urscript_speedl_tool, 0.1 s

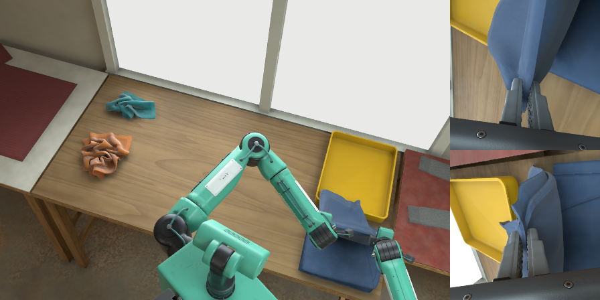R 613 1613 797, 18 75 64, -21 66 -72, 7. L 407 1611 856, 18 74 64, -21 67 -71, 7. Base. Camera 1780, 3 81 59, 100 -3 0

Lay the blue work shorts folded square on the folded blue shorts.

speedl(in_tool([-0.004, 0.087, 0.004, 0.26, 0.03, -0.02]), a=5) # right
rq_move(241) # right
speedl(in_tool([-0.007, 0.087, 0.003, 0.19, 0.00, 0.04]), a=5) # left
rq_move(243) # left
set_base([0.000, 0.000, 0.00])
